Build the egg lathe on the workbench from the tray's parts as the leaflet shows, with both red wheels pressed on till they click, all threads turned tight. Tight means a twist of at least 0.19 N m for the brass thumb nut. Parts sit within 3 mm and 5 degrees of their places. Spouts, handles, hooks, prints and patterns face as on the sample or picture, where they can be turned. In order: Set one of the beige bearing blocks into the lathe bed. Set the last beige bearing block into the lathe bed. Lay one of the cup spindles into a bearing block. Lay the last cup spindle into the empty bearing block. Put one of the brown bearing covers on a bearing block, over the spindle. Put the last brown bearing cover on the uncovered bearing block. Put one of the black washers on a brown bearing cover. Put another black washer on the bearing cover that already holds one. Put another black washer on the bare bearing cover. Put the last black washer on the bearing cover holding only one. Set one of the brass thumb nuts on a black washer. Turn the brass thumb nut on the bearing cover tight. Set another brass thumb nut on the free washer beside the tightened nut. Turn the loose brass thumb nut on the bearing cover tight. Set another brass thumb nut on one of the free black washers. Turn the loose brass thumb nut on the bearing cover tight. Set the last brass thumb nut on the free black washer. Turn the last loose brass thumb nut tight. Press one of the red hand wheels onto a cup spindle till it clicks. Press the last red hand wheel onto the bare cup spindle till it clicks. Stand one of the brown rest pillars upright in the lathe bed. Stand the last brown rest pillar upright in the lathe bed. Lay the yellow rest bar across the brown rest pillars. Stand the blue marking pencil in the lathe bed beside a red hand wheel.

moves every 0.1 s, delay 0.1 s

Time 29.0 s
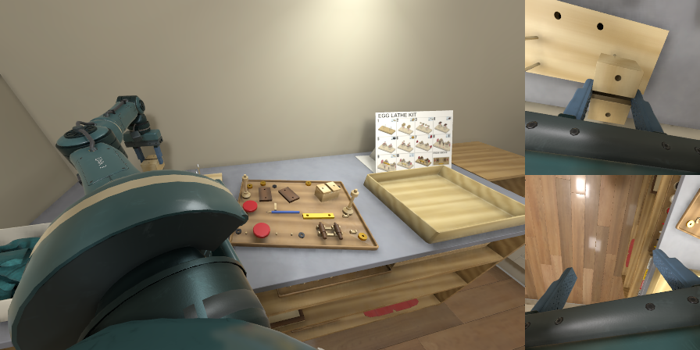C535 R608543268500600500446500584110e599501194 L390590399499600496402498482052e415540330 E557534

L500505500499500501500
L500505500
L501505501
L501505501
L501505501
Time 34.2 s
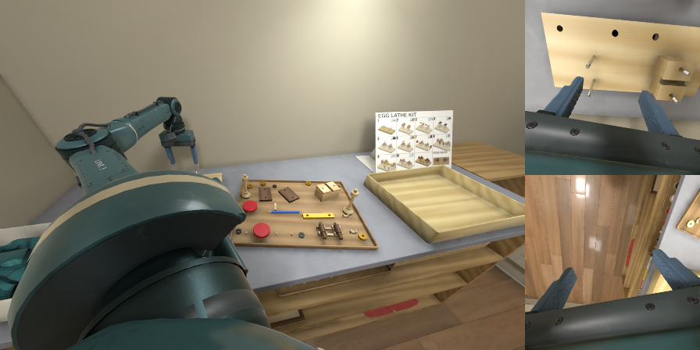C535 R608543268500600500446500584110e599501194 L423591403499600498400499499080e414542330 E557534

L563489508500520500500
L563490506500519499500
L564492504500519499500
L563494502500519500500
L563495500500519500500
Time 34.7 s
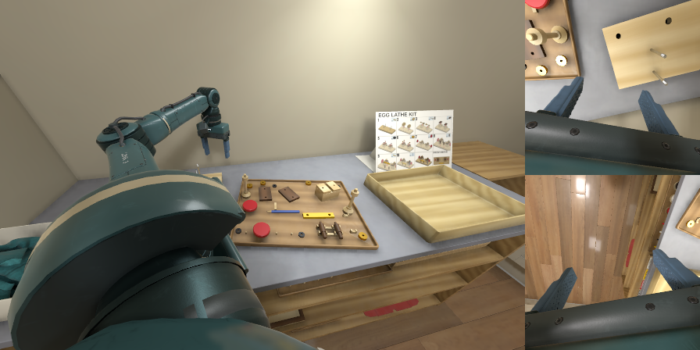C535 R608543268500600500446500584110e598500194 L456585406499600498406500534080e426542340 E557534

L564497499500519499500
L563498497500519499500
L564500495500519500500
L563502492500519500500
L563503490500519500500
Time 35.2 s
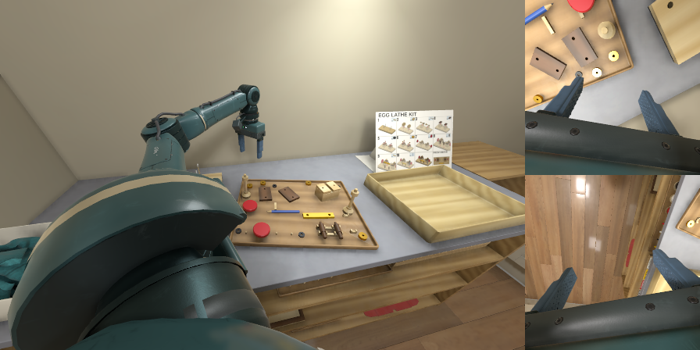C535 R608543268500600500446500584110e598500194 L490583405499600498423500564080e443542350 E557534

Re500500499 L562504489500519499500e538498510
L561506487500519499500
L562507486501519499500
L562510485500518500500
L561511484500516500500
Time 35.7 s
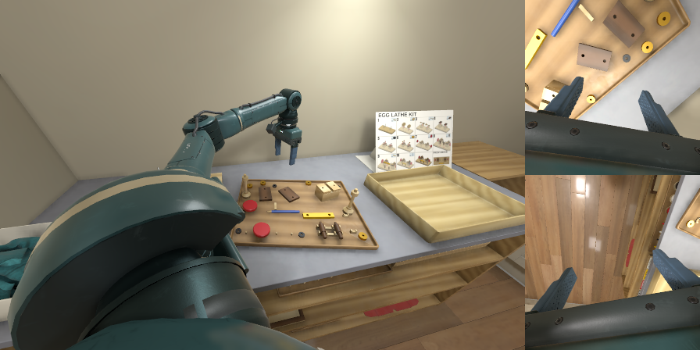C534 R608543268500600500446500584110e598500194 L523586399499600499451500587080e465543355 E557534

L561511484500513500500
L560513484500508499500
L559516485500504499500
L549521487
L536525490501500500500
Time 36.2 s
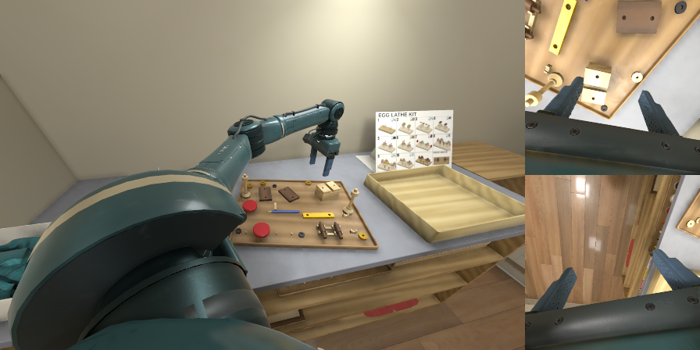C535 R608543268500600500446500584110e598500194 L555593391499600498469501595080e492545353 E557534

L519527495
L506523499e507506498
L500514501
hold
L500500500
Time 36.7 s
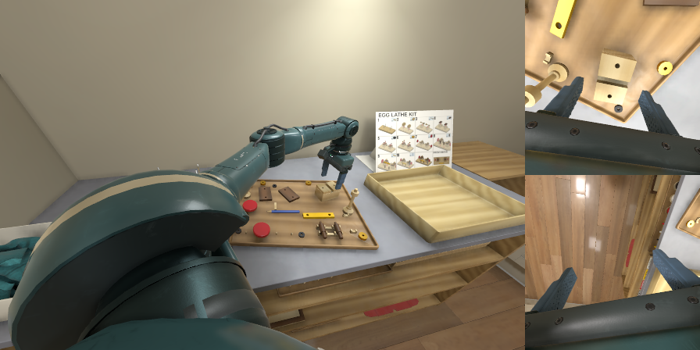C535 R608543268500600500446500584110e598500194 L565605388499600499469500595080e502548350 E557534

hold
L499501500
L499507500
L499513500
L500517500
L499519500
